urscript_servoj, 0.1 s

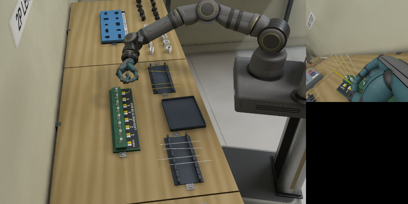R joints 17 73 40 56 40 68 -31, 553 233 918, -63 72 -28, 76 65 -4, 0, tips 15 33 90, 16 42 92, 6 37 53. Torso joints 502. Base. Camera 324 1222 1647, 12 -77 -63, -99 -16 0
servoj([0.2885, 1.2719, 0.7059, 0.9733, 0.7051, 1.1951, -0.5402])
rq_move(255)
set_thumb([0.015, 0.033, 0.090])
set_index([0.016, 0.042, 0.092])
set_middle([0.006, 0.037, 0.053])
set_torso([0.502])
set_base([0.000, 0.000, 0.0000])

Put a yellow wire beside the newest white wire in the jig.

servoj([0.3507, 1.3384, 0.8663, 1.1737, 0.9655, 0.8699, -0.6206])
set_thumb([0.015, 0.037, 0.088])
set_index([0.017, 0.038, 0.089])
set_middle([0.006, 0.037, 0.054])
